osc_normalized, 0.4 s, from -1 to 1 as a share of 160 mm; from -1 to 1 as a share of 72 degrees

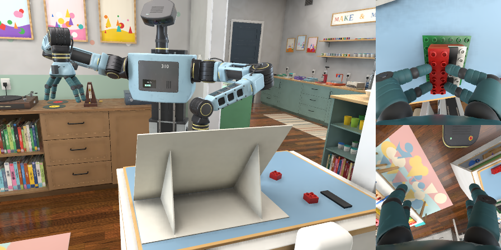R 425 -280 273, 0 0 -100, 0 100 0, 112, tips 19 -66 131, 19 66 131, -19 66 131, -19 -66 131. L 422 246 48, 0 0 -100, 24 -97 0, 20, tips 19 18 109, 19 -18 109, -19 -18 109, -19 18 109. Base. Camera 1323 350 460, -95 -16 -27, -17 98 3

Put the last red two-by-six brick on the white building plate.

[-0.003, -0.003, 0.000, 0.000, 0.000, 0.000, -1.00, 0.000, 0.000, 0.000, 0.000, 0.000, 0.000, 0.000, 0.000, 0.000, 0.000, 0.000, 0.000, -0.001, 0.000, -0.076, -0.002, -0.001, -0.003, 0.91, 0.000, 0.000, 0.000, 0.000, 0.000, 0.000, 0.000, 0.000, 0.000, 0.000, 0.000, 0.000, 0.000, 0.000, 0.000]
